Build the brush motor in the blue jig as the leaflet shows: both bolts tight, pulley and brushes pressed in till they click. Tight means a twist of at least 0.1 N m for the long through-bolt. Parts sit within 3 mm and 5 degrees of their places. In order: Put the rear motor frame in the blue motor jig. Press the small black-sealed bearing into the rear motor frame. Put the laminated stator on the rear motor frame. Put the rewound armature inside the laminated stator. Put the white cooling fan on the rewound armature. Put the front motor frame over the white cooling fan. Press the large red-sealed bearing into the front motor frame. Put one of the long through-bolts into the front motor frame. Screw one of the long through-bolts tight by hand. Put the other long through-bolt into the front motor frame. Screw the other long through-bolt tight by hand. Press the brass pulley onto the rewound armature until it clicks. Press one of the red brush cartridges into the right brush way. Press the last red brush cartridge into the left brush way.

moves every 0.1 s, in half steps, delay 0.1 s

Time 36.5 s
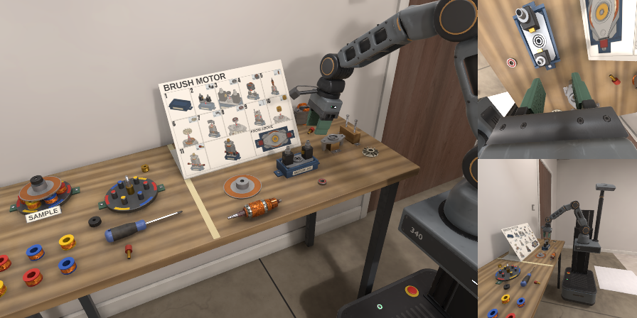C533 R553628487472596497473495596052e611537431

R520500613496520538533
R512502614494518539500
R506504614494518539500
R500506617495518541500
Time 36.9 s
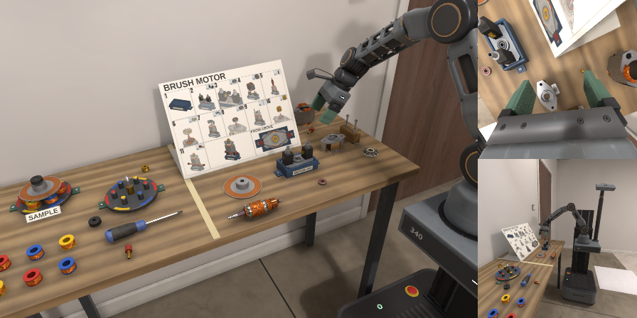C533 R559628510446584499488493599088e615544444

R494508617495520541500
R488510613494520539500
R486510599494516533500
R489510583496514528500
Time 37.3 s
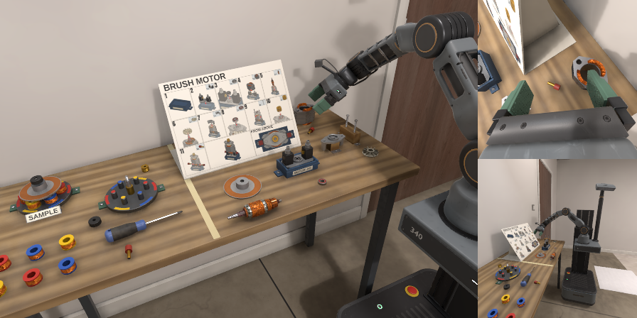C533 R558629535424565505503496600094e617558461

R491508558498510520500
R493504535499506513500
R493500516
hold
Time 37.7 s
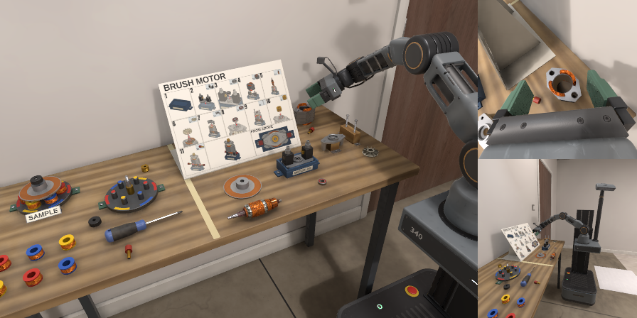C533 R557630549416553509511500599094e617570469

R497500499
hold
hold
hold
R494512500501500502500
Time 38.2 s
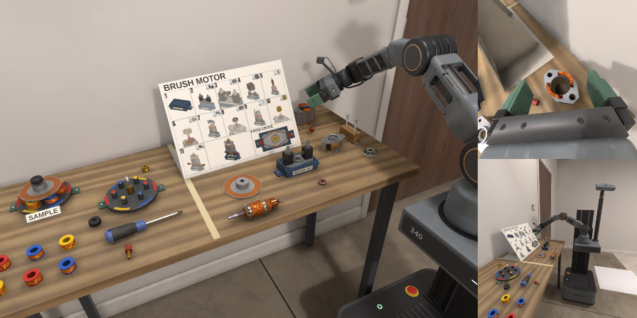C533 R556630549415553509511500599094e617571470

R486524503
R482536503
R479540502500502500500
R484538502
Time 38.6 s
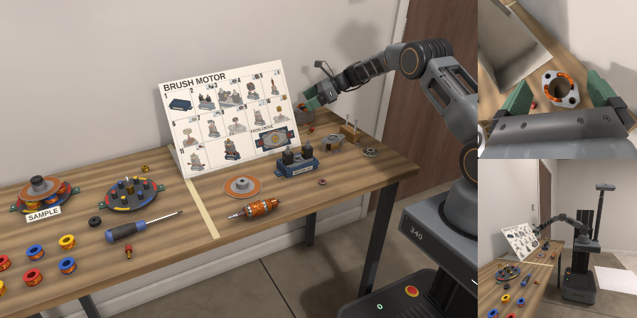C533 R554635550415552510511500599094e616574471

R488530503
R494522500
R496516500
hold
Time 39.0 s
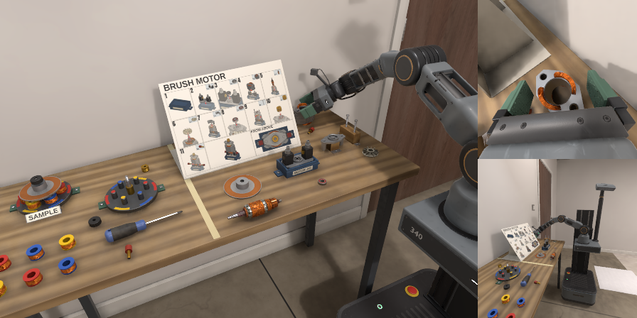C533 R551641550415552510512500599094e614578472

hold
hold
R500500500500500500460
R500500500500500500460
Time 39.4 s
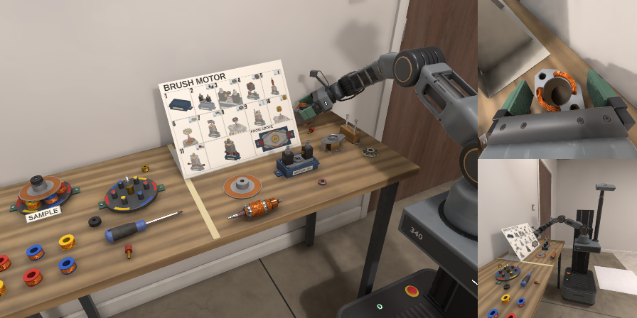C533 R551643550415552510512500599094e614579473

R500500500500500500460
R500500500500500500460
R500500500500500500460
R500500500500500500460
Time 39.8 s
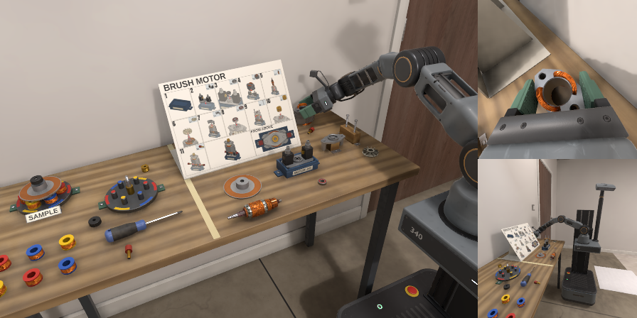C533 R551643550415552510512500599069e614579473

R500500500500500500490
R500500500498500501490
R500500500498500501490
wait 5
R501484497
R503468492
R509454468500502500500
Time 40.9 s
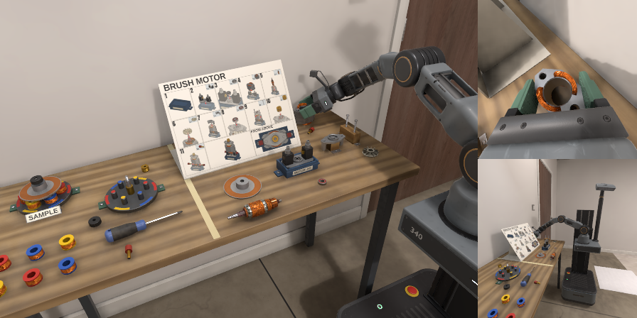C533 R551642550415552510512500599069e614579472

R518448443503504501500
R527444418501504502500
R531446401501506502500
R529450391501506502500
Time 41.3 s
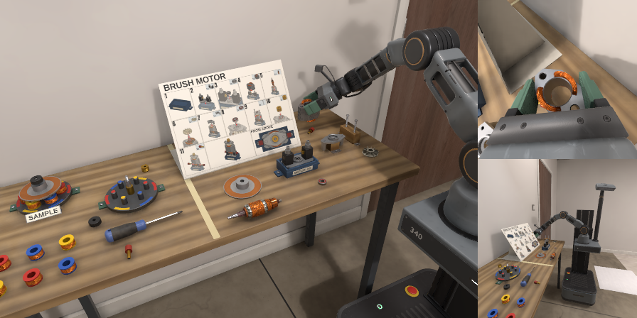C533 R554634539415552512515500599069e616563464

R526456385500506500500
R524460384500504500500
R519466384501504502500
R507470391501506502500
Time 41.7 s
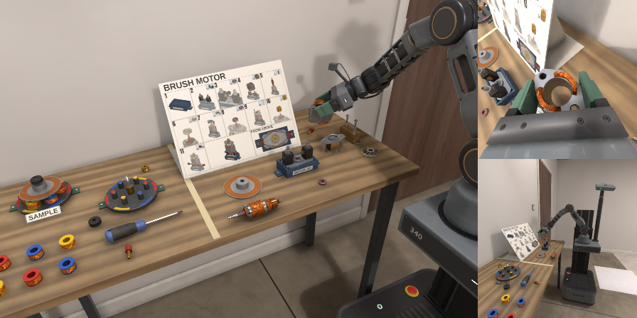C533 R560625516416552517520500598069e620544447

R495472403500506500500
R479468422500504500500
R467466446
R463470472501502502500
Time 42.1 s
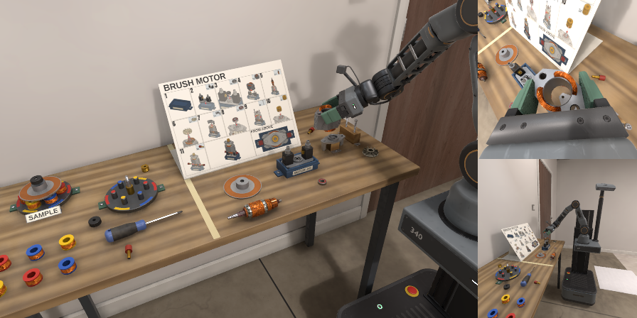C533 R559620495417552521524500597069e622535430

R469476487
R483484496
hold
R502494499
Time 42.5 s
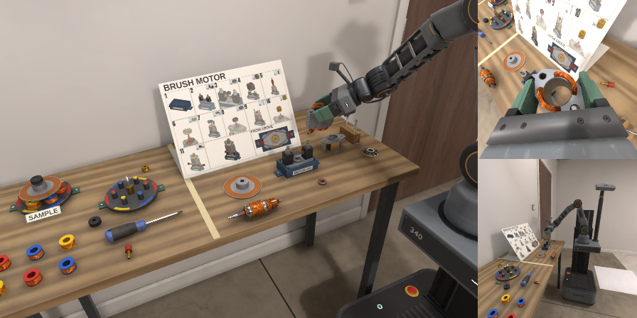C533 R553616491417551522525500597069e622533425

hold
R498494496
R491496489
R478498479
